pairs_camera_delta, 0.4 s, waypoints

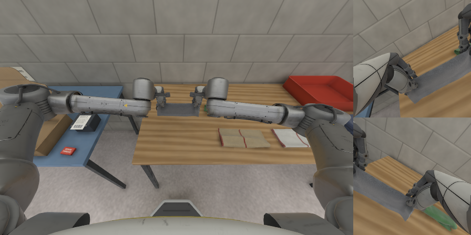R 106 -80 668, -14 57 81, -1 -82 57, 3, tips 16 38 135, 27 56 136, 5 59 136, -11 49 130. L -77 -80 670, 15 57 81, -2 82 -57, 5, tips 17 -39 135, 25 -60 136, 6 -60 135, -11 -55 130. Base. Head 0 49. Camera 644, 0 -66 -75

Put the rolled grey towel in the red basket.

R: position x=+1 y=+0 z=+0 rotation rx=+0.4 ry=-0.1 rz=+0.0 grip=-3 thumb thumb_x=+5 thumb_y=+38 thumb_z=-18 index index_x=-7 index_y=-23 index_z=-11 middle middle_x=+0 middle_y=-12 middle_z=-6 ring ring_x=+0 ring_y=+0 ring_z=+0 | L: position x=+0 y=+0 z=+0 rotation rx=+0.2 ry=-0.1 rz=+0.0 grip=-5 thumb thumb_x=+5 thumb_y=-37 thumb_z=-17 index index_x=-4 index_y=+23 index_z=-11 middle middle_x=+0 middle_y=+10 middle_z=-5 ring ring_x=+0 ring_y=+3 ring_z=-1 | base forward=+2 left=-35 turn_left=+0.0 | head pan=-0.1 tilt=+0.0
